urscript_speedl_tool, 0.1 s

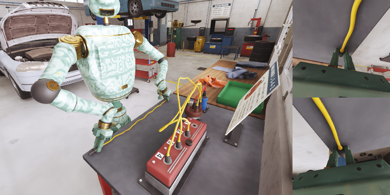R -275 573 525, -32 86 -39, 77 0 -64, 20. L 165 573 1060, 32 87 38, -77 0 64, 15. Base. Camera 588, -1 46 89, 100 2 0

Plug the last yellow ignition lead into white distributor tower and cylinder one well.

speedl(in_tool([-0.057, 0.055, -0.129, -0.07, 0.15, 0.04]), a=5) # right
rq_move(254) # right
speedl(in_tool([-0.054, -0.051, -0.129, 0.09, 0.16, -0.05]), a=5) # left
rq_move(254) # left
set_base([0.000, 0.000, 0.00])
